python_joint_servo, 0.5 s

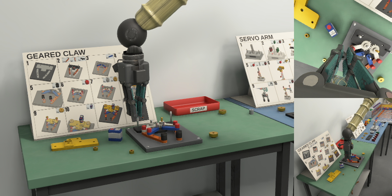R joints 123 4 30 83 -36 -50 61, 840 -12 859, 1 0 -100, -38 -93 0, 11. Torso joints 568. Base. Camera 55 869 1188, 62 -74 -24, -77 -63 -4
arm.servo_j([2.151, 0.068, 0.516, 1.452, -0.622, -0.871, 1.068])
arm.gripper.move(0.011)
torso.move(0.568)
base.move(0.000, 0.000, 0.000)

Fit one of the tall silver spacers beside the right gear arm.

arm.servo_j([2.188, 0.289, 0.520, 1.573, -0.778, -0.889, 0.666])
arm.gripper.move(0.000)
